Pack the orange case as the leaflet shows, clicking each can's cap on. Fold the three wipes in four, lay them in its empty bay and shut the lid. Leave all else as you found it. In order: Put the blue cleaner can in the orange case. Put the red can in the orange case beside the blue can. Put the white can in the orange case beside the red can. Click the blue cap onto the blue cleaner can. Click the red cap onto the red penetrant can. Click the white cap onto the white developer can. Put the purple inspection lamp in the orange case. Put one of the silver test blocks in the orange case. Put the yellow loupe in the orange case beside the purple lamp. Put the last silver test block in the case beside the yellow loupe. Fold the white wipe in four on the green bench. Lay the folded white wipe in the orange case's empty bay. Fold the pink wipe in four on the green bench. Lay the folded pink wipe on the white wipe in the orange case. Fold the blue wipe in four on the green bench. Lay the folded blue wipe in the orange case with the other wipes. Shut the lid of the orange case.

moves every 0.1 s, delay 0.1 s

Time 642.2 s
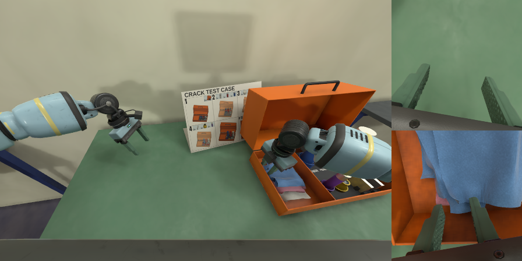C544 R579632320500600500531500405034e631566266 L444612339536593490474500404070e379549282 E500544

R500509500
hold
hold
hold
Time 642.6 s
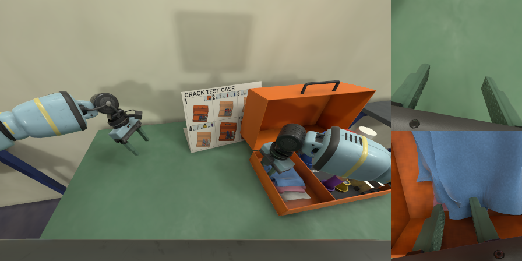C544 R579634320500600500532500405034e631566266 L444612339536593490474500404070e379549282 E500544

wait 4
R500501501
R500503501
hold
hold
hold
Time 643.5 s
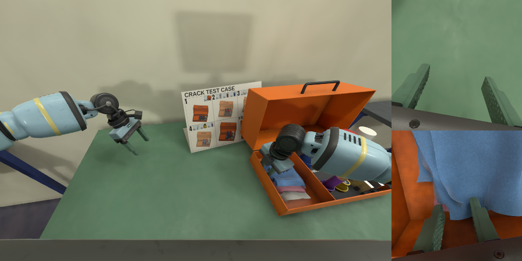C544 R580635320500600500532500405034e630566266 L444612338536593490474500404070e379549282 E500544

R500501500501501501491
R499502500501501501484
hold
hold
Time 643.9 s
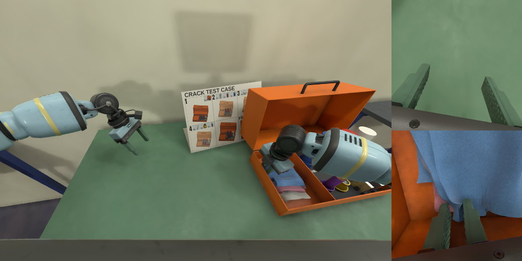C544 R579636320500600501531501405018e631567266 L444612339536593490474500404070e379549282 E500544

hold
R500500500500500500493
hold
R500500500500500500497
hold
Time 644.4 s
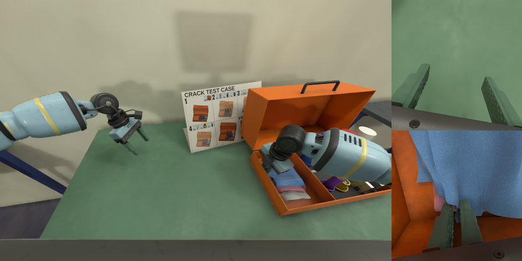C544 R579636320500600501531501405006e631567266 L444612339536593490474500404070e379549282 E500544

R500500500500500500504
hold
hold
hold
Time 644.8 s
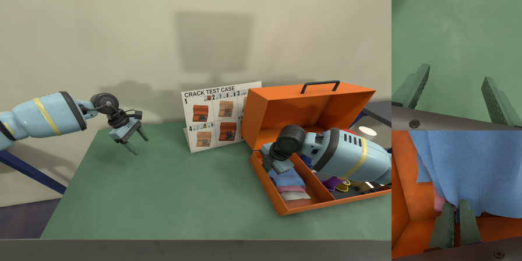C544 R579636320500600501531501405009e631567266 L444612339536593490474500404070e379549282 E500544

R500500500500500500495
R500500500500500500495
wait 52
R501499500
R501497500
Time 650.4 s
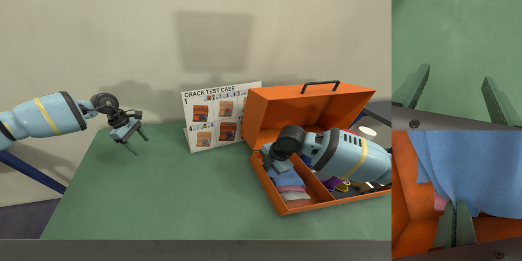C544 R579635320500600501531501405002e631567266 L444612338536593490474500404070e379549282 E500544

R501495501
R502494501499500500500
R502494501
R502494501
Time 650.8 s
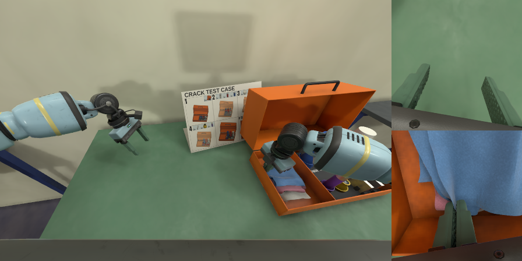C544 R580633321499600500531500405002e631566266 L444612339536593490474500404070e379549282 E500544

R502494501
R502494501500499499500
R501495501
R500496501
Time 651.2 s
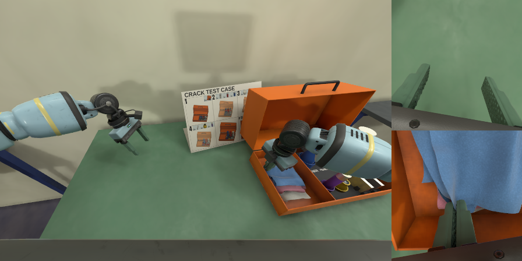C544 R581631321500600500532500405002e631565266 L444612339536593490474500404070e379549282 E500544

hold
hold
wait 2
R501500501500501500500
R503499502500502500500
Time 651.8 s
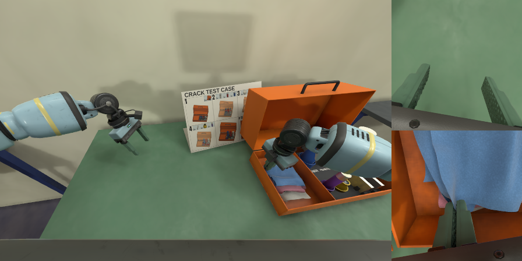C544 R581630321500600500531500405002e631565266 L444612339536593490474500404070e379549282 E500544

R504498503500503500500
R505497504500504500500
R505497504500505500500
R505498504500505500500
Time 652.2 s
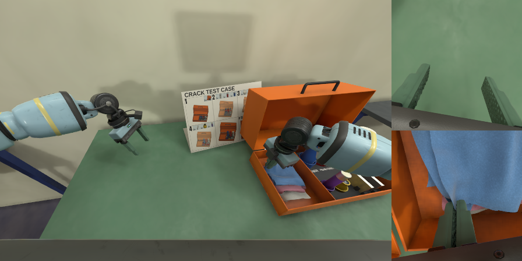C544 R583629323500600500526500404002e631564266 L444612339536593490474500404070e379549282 E500544

R505498504500504500500
R505499505500504500500
R504501506500504500500
R503503506500503500500
